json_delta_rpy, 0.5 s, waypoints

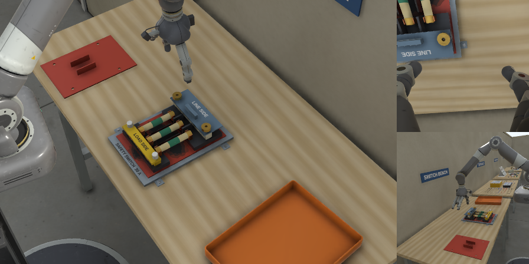R 609 217 1040, 1 0 -100, -1 100 0, 131, tips 0 -79 176, 30 125 157, 0 75 178, -30 125 157. Base. Camera 136 -1093 2293, 25 61 -75, 91 -42 -4

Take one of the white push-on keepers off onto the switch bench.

{"arm": {"position": {"x": -101.5, "y": -40.9, "z": -13.8}, "rotation": {"roll": -0.3, "pitch": 0.4, "yaw": 4.5}, "grip": 0.65, "thumb": {"thumb_x": 0.0, "thumb_y": 13.2, "thumb_z": -0.4}, "index": {"index_x": 0.0, "index_y": -0.2, "index_z": 0.4}, "middle": {"middle_x": 0.0, "middle_y": -22.5, "middle_z": -0.2}, "ring": {"ring_x": 0.0, "ring_y": -0.2, "ring_z": 0.4}}}
